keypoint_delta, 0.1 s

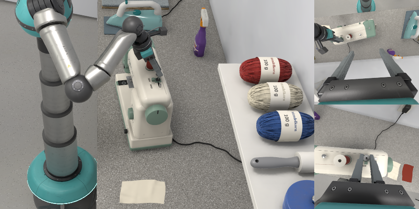R 95 1140 1307, 44 89 9, 21 0 -98, 18. L 77 901 1503, 0 100 0, -9 0 100, 80. Camera 1472, 6 71 70, 100 -8 0

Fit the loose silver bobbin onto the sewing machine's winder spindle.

R500504500504500482496500518 L500500500
